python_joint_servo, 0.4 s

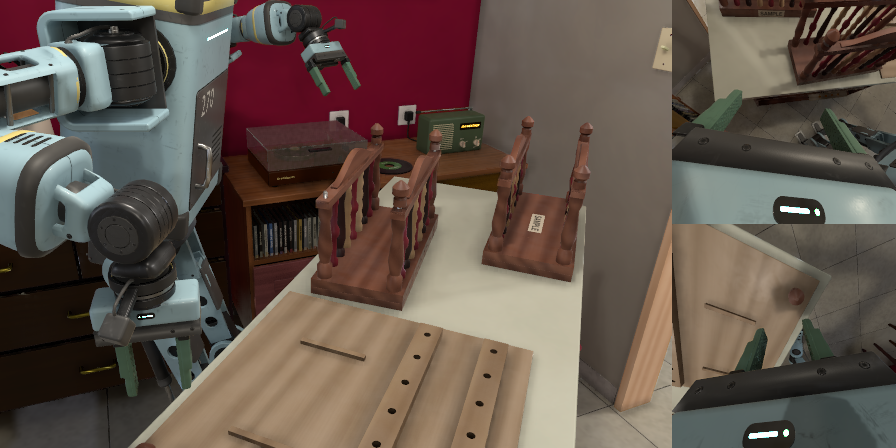R joints 100 122 -107 115 -97 76 -111, 152 -608 134, 0 0 -100, -97 -26 0, 50. L joints 128 104 -111 137 96 -60 -7, 339 351 296, 49 -42 -76, -64 -77 0, 110. Torso joints 512. Base. Camera 373 -1125 585, -3 91 -42, 100 4 2
right.servo_j([1.753, 2.126, -1.870, 2.008, -1.698, 1.324, -1.931])
right.gripper.move(0.050)
left.servo_j([2.240, 1.811, -1.930, 2.383, 1.672, -1.056, -0.117])
left.gripper.move(0.110)
torso.move(0.512)
base.move(0.000, 0.000, 0.000)

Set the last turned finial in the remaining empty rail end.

right.servo_j([1.732, 2.117, -1.997, 1.901, -1.717, 1.171, -2.192])
left.servo_j([2.241, 1.811, -1.928, 2.383, 1.673, -1.057, -0.117])
